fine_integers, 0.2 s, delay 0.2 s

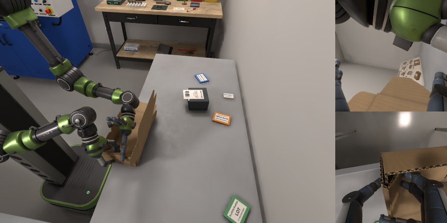R 503 -102 40, 35 15 -92, -2 99 16, 33, tips 0 -22 144, 12 31 146, -12 26 146. L 551 -107 180, 6 -95 32, 12 -31 -94, 126, tips 0 98 132, 12 -101 129, -12 -101 129. Base. Camera 803 -412 753, -11 65 -75, 99 17 0
50294,-10154,3976,164,27716,2226,3350,0,-2235,14403,1151,3092,14610,-1151,2558,14593,55068,-10703,17957,275,17606,-24411,12610,0,9790,13194,1152,-10119,12931,-1151,-10119,12931,0,0,0

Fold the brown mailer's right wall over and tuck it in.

50253,-10725,3434,182,27814,2122,1766,0,-435,13703,1151,1092,14109,-1151,168,13795,55029,-10566,16592,148,17845,-24330,12610,0,11348,11329,1152,-10263,12797,-1151,-10263,12797,-3,2,1
